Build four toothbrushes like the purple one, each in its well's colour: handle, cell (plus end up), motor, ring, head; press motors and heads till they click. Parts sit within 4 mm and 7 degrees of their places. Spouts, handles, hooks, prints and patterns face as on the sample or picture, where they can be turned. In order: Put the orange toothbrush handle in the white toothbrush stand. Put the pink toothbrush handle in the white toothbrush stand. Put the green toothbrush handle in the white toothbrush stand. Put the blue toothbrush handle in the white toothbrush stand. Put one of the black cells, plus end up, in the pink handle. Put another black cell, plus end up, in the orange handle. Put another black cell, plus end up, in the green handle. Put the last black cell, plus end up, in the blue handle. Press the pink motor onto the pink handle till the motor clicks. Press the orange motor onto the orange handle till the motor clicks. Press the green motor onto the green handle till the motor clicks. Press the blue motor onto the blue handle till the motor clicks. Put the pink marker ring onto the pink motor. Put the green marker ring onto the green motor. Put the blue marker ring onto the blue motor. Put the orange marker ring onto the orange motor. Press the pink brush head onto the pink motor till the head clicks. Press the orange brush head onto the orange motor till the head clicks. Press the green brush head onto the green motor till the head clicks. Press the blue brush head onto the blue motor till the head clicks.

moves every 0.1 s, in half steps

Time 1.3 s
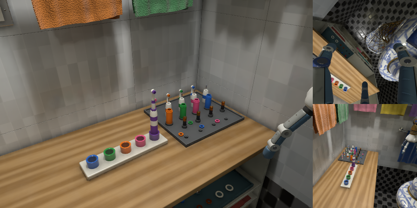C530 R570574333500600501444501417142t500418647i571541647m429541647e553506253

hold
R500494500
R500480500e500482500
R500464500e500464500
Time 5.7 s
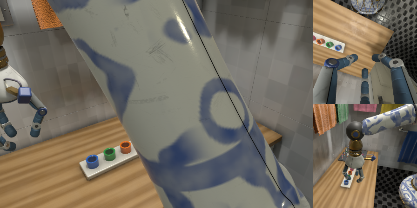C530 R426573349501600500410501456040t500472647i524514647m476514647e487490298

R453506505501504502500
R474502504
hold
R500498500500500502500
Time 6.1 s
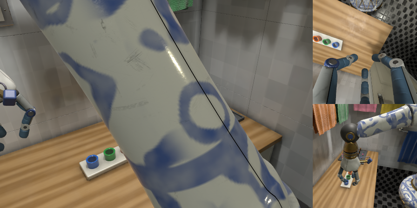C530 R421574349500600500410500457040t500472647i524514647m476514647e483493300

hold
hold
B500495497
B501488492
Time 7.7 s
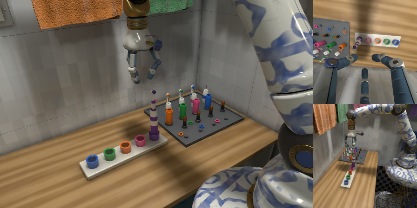C530 R489574428500600500401500484040t500472647i524514647m476514647e532493361

B501453470
B502459474
B502465478
B501473483
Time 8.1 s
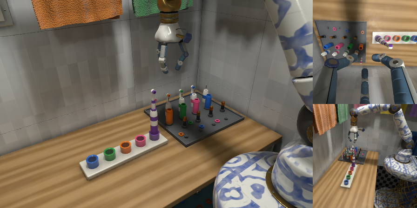C530 R511574446500600500400500492040t500472647i524514647m476514647e550493376

B501482489
B500491495
hold
hold
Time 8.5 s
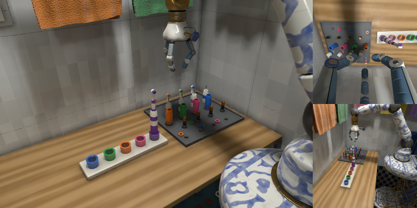C530 R515574448500600500400500493040t500472647i524514647m476514647e555493380

hold
hold
hold
hold
R500508502
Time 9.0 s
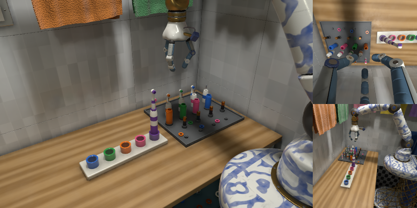C530 R515574448500600500400500493040t500472647i524514647m476514647e555493380

R497522505
R496542507
R496560509
R493576513
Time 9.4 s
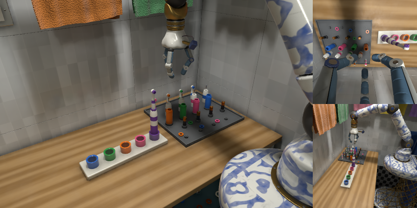C530 R514583450500600500400500493040t500472647i524514647m476514647e553496383

R493588513
R493592513500502500500
R493590511
R494580509
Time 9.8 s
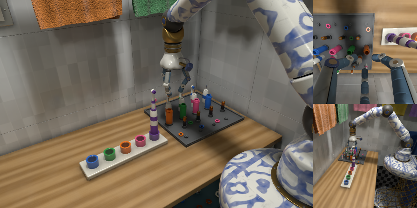C530 R512602453500600499400500494040t500472647i524514647m476514647e548503390

R496568507502500500500
R497550505
R499534504
R500516502
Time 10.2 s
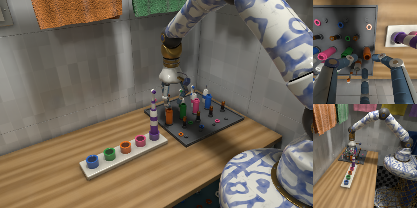C530 R512614454500600500400500494040t500472647i524514647m476514647e545508395

R500504500
hold
hold
R494510499
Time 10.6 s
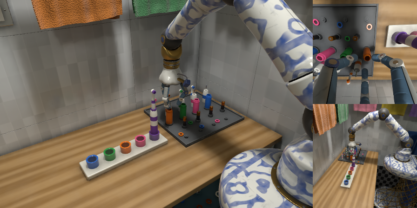C530 R511615454500600500400500494040t500472647i524514647m476514647e545509395

R490522500
R490534500
R494540499
R498538500
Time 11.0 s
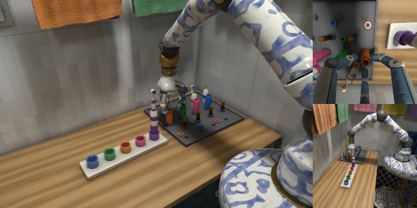C530 R510623454500600500400500494040t500472647i524514647m476514647e543512397

R500530500
R500516500
hold
hold
Rt500504500i498499500m502499500
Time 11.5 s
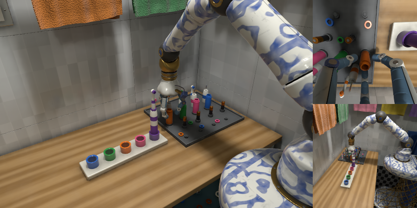C530 R510626454500600500400500494040t500472647i524514647m476514647e542514398

R500500500t500506500i496498500m504498500
Rt500506500m504498500
Rt500506500i496497500m504498500
Rt500506500i496497500m504497500
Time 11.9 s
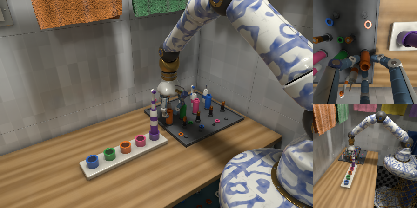C530 R510626454500600500400500494031t500478647i521512647m479512647e542514398

Rt500506500i496497500m504497500
Rt500506500i495498500m504497500
Rt500503498i496498498m504498498
Rt500509495i489494494m511494494
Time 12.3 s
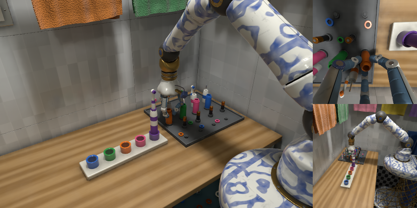C530 R510626454500600500400500494023t500483648i518510647m482510647e542514398

Rt500514492i482489489m519490489
R500498500t500516492i480488488m520489488
R500490500
R500480500m519490489
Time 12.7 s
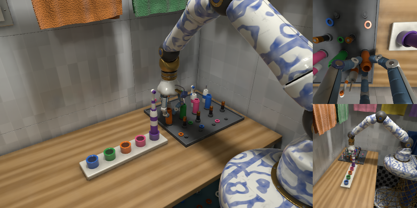C530 R510625454500600500400500494020t500485646i517509646m483509646e542514398

R500464500i480489488
R500446500
R500424500
R500410500e513464470
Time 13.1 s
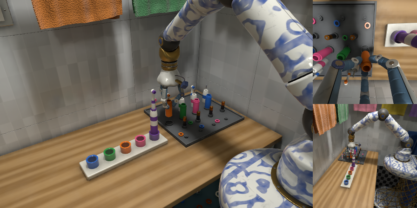C530 R510614454500600500400500494020t500485646i517510646m483509646e545508394

R499406498e512464468
R493408494
R481424485
R464446472
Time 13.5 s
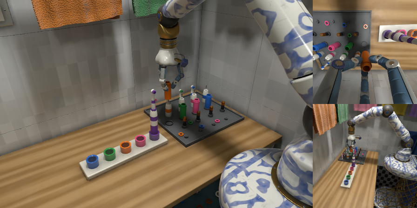C530 R509596453500600500400500494020t500485646i517510646m483509646e547502388

R442474461
R424494457
R414512456500498500500
R412524458t500514493m520491489
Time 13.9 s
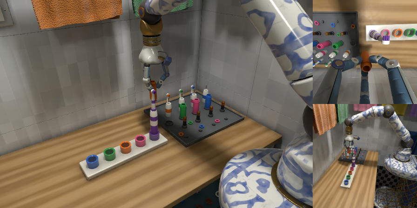C530 R492592443500600500400500493020t500485646i517510646m483509646e541503384

R412528458
R414528454
R420528447
R428530439501498502500
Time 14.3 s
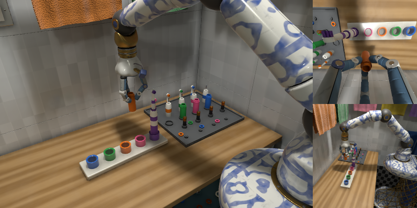C530 R474598433501600500400501493020t500485646i517510646m483509646e531509382

R450530428
R474530422
R500534426
R517538438498498500500
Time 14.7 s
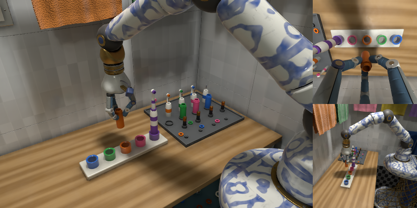C530 R467606417500600501400500492020t500485646i517510646m483509646e528508375

R518534459
R512528478
R506516493500500500500
R502506499
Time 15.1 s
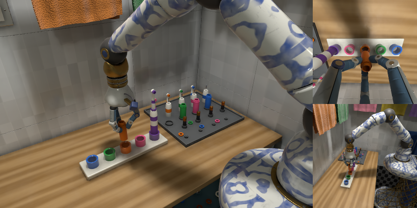C530 R470612411500600500400500492020t500485646i517510646m483509646e528507373

hold
Ri479489488m520492490
hold
R504510499500500502500e497502497
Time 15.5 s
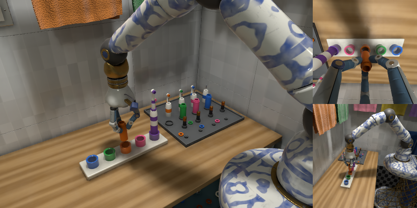C530 R470612411500600500400500492020t500485646i517510646m483510646e528507373

R507520498499500504500
R504522499499500504500
R502520499
R502516500
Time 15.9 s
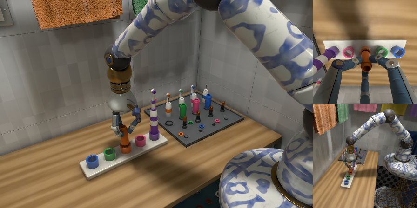C530 R471616410498600499400498492020t500485646i517510646m484510646e527508373

R500514500
R500518500
R500522500
R502524500
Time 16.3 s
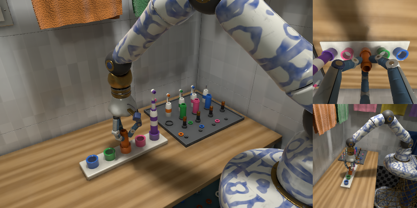C530 R471621410498600499400498492020t500485646i517510646m483510646e526509374

R502524500
R500514500
R500504500
hold
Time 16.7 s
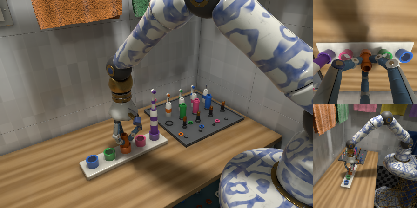C530 R471624410498600499400498492020t500485646i517510646m484510646e525511375

hold
Rt500507497i489495495m511495495
Rt500501500i499500500m501500500
Rt500499500i501500500m499500500
Rt500498500i501500500m499501500
Rt500498499i501501499m499501499
Rt500498500i502501500m498501500
Rt500497500i502502500m497502500
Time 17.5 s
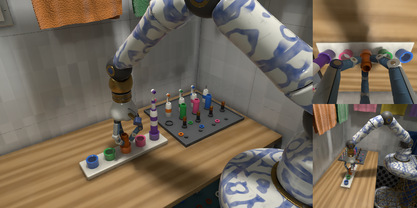C530 R471624410498600499400498492026t500482646i520511646m481511646e525511375

Rm498501500
Rt500496500i500501500
hold
R500492500t500494500i503502500m497502500
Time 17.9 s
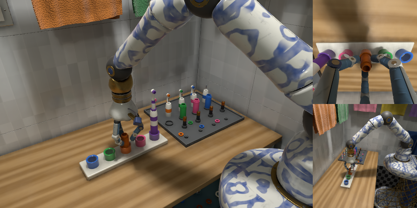C530 R471624410498600499400498492031t500477646i521512646m479512646e525511375

R500476500t500495500
R500454500
R500432500
R497416503
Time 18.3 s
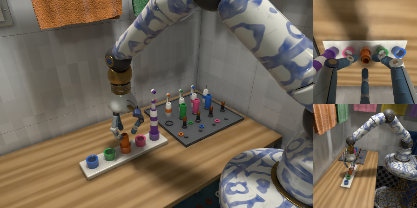C530 R471615410498600500400498492039t500473646i524514646m476514646e528507373

R493410513
R490420533
R489438555
R500460574
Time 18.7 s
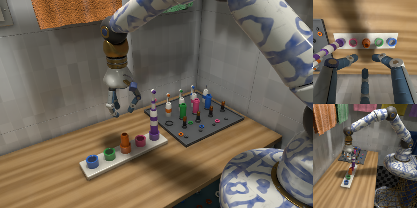C530 R469597417498600500400498492039t500473646i524514646m476514646e532504374

R526480585
R552492583
R570498577500502500500
R580500569
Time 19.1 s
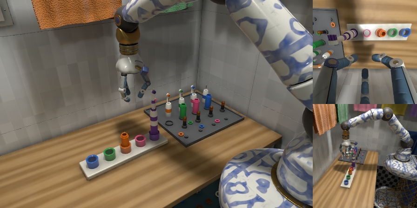C530 R478595435498600499400498492039t500473646i524514646m476514646e536506382

R586502560
R591502555500500498500e531488516
R592502554
R592502552500502498500
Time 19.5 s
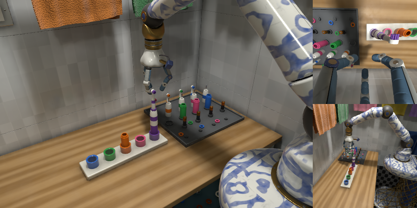C530 R498595448498600499400498492039t500473646i524514646m476514646e543503387

R594502552
R593500550
R593502550500500498500
R590506551500502498500
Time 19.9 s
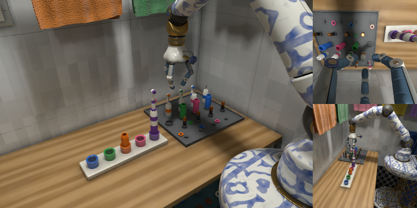C530 R518596459499600500400499493039t500473646i524514646m476514646e552502392

R589512555
R582526553
R570544548500500498500
R551560537
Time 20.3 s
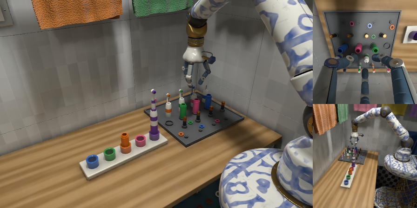C530 R536601471500600499400500494039t500473646i524514646m476514646e558506400

R528574521
R510568509
R502552500
R500532498
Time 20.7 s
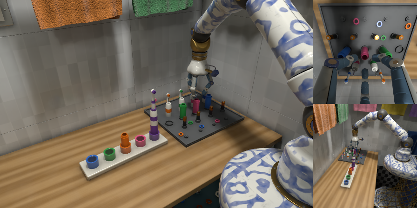C530 R540616474500600499400500494039t500473646i524514646m476514646e558513406

hold
hold
hold
hold
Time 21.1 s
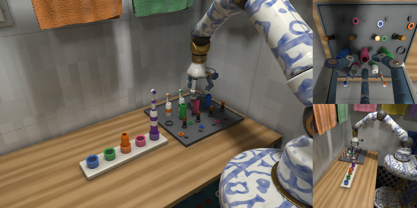C530 R540617474500600500400500494039t500473646i524514646m476514646e558513406

R500510502
R501520502
R501528502
R500532502
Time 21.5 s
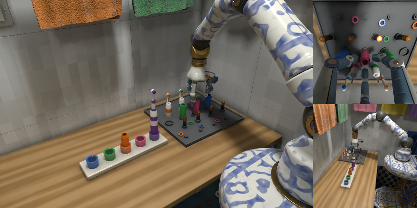C530 R540622474500600500400500494039t500473646i524514646m476514646e557515408

R500530500
R500522500
R500512498
hold
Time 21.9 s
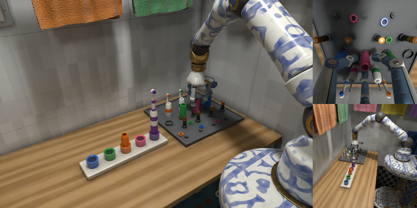C530 R540626474500600500400500494039t500473646i524514646m476514646e557518409

R500500500
Rt500502500i498499500m501499500
Rt500504500i496497500m503498500
hold
Rt500504500i496497500m503498500
Rt500504500i496498500m503498500
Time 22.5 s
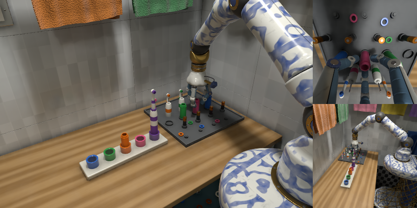C530 R540626474500600500400500494031t500477646i520511647m479512646e557518409

Rt500504500i496498500
Rt500504500i496498500m503498500
Rt500504501i496498500m503498501
Rt500499501i499500500
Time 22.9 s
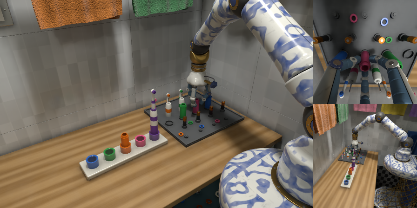C530 R540626474500600500400500494024t500481647i517510647m481511647e557518409

Rt500505497i493496496m506496497
Rt500511494i485491492m514492492
Rt500514493i482490490m516491490
R500498500t500510495i486492493m513493493
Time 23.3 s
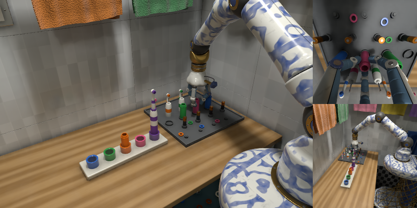C530 R540626474500600500400500494021t500482646i516508646m483510646e557518409

R500488500i487493493e493496494
R500474500
R500454500
R500438500
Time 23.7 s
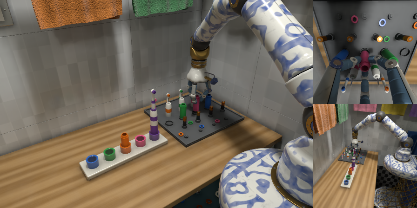C530 R540621474500600500400500494021t500482646i516508646m483510646e557515407

R495434495
R486438488
R464448472
R440456458
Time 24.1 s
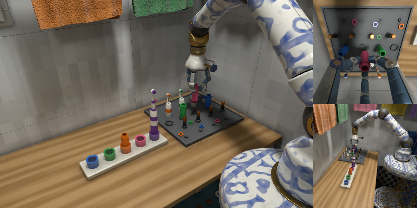C530 R536607471500600500400500494021t500482646i516508646m483510646e556508401

R420464449
R412472447
R408476448500502500500
R405478450
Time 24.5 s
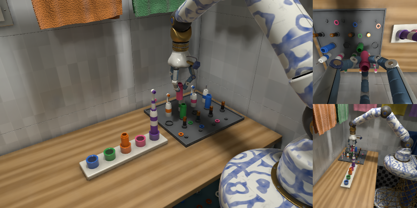C530 R517601460500600500400500495021t500482646i516508646m483510646e550504393

R403476449
R403478449
R408478448
R411478445
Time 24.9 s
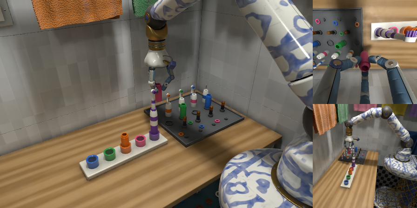C530 R497596448500600500400500495021t500482646i516508646m483510646e542505387

R415478436
R426480426500502500500e469494457
R449482415i486494493m512492493
R473490411
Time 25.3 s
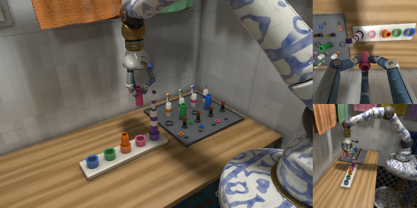C530 R481592432501600500400501496021t500482646i516509646m483510646e536503379

R498502423500500502500
R514516442t500510496i486493493m514492493
R514538466t500511495i485492492m515491492
R507558487t500509496i487493493m513492493
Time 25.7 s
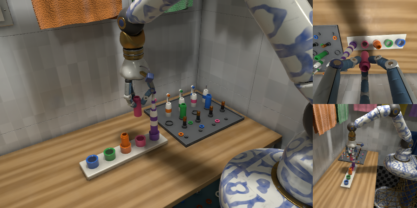C530 R482595419500600501400500496021t500482646i515509646m482510646e538498372

R502576500
R501580502
R502566500t500511495i485492492m515491492
R502544499t500513494i483491491m517490490
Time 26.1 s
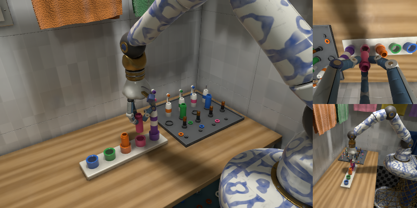C530 R482611419500600500400500496021t500482646i515509646m482510646e534503376

R500522500t500514493i482490489m519489489
hold
Rt500512495i485492492m516491492
Rt500509496i488494494m513493493
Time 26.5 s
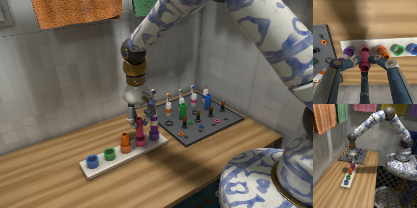C530 R482614419500600500400500496021t500482646i515508646m482509646e533504376

hold
hold
R500508498
R501516496
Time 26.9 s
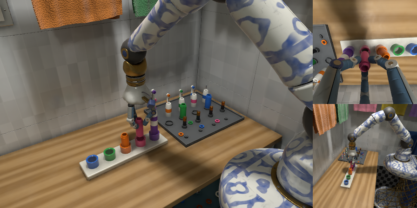C530 R482615419500600500400500496021t500482646i515509646m482510645e533505377

R501518496
R502516499
R502518500
R500524500
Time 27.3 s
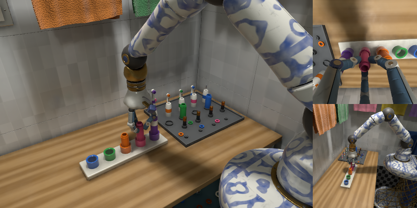C530 R482618418500600500400500496021t500482646i515509646m482510645e531506377

R500526500
R500524500
R502514500
hold
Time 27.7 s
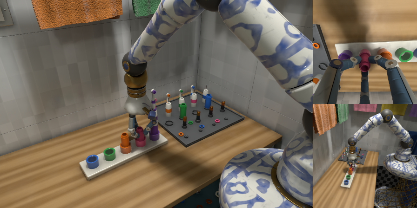C530 R482624418500600500400500496021t500482646i515509646m482510645e530508379

hold
R500500500
Rt500507497i491495496m510495495
Rt500502499i497498499m504498499
Rt500499500i501500500m499500500
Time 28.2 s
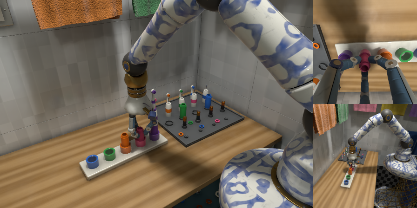C530 R482624418500600500400500496023t500481646i516509646m482510646e530508379

Rt500499500i501501500m499500500
Rt500498500i501501500m498501500
Ri501501500
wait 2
R500496500t500497500i504502500m498501500
